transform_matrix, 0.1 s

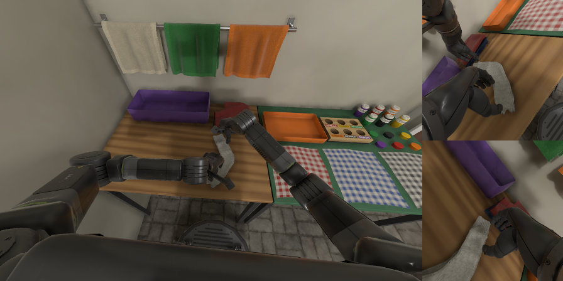R 536 -21 851, 0 0 -100, 92 39 0, 56, tips 15 11 124, 21 82 125, 4 82 125, -13 82 122, -27 85 109. L 344 13 841, 0 0 -100, -92 39 0, 56, tips 15 -11 124, 21 -82 125, 4 -82 125, -12 -83 121, -28 -84 109. Base. Head 5 52. Camera 74 7 1419, 60 5 -80, 9 -100 0
right matrix: -0.387 0.922 -0.003 0.536 0.922 0.387 0.001 -0.021 0.002 -0.002 -1.000 0.851; gripper: 0.056; thumb: 0.015 0.011 0.124; index: 0.021 0.082 0.125; middle: 0.004 0.082 0.125; ring: -0.013 0.082 0.122; little: -0.027 0.085 0.109
left matrix: -0.393 -0.920 -0.003 0.344 -0.920 0.393 -0.004 0.013 0.005 0.002 -1.000 0.841; gripper: 0.056; thumb: 0.015 -0.011 0.124; index: 0.021 -0.082 0.125; middle: 0.004 -0.082 0.125; ring: -0.012 -0.083 0.121; little: -0.028 -0.084 0.109
base: 0.000 0.000 0.000
head: 0.087 0.906

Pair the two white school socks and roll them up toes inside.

right matrix: -0.388 0.922 -0.004 0.535 0.922 0.388 0.002 -0.022 0.004 -0.003 -1.000 0.853; gripper: 0.057; index: 0.021 0.081 0.126; middle: 0.004 0.082 0.126; ring: -0.013 0.083 0.122
left matrix: -0.384 -0.923 -0.005 0.345 -0.923 0.384 -0.001 0.014 0.003 0.004 -1.000 0.843; thumb: 0.015 -0.011 0.125; little: -0.028 -0.084 0.110
